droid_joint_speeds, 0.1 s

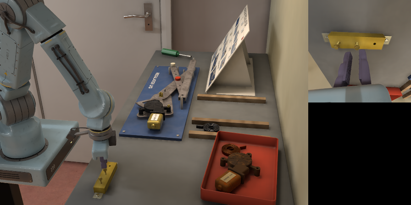R joints 38 24 22 131 -27 32 -24, 407 -123 57, 0 0 -100, -26 97 0, 16. Torso joints 572. Base. Camera 768 -1007 727, -19 87 -46, 98 20 -4

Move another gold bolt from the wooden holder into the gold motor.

[-0.10, 0.14, -0.11, 0.06, -0.09, -0.23, 0.12, 0.78, 0.000, 0.000, 0.000, 0.00]
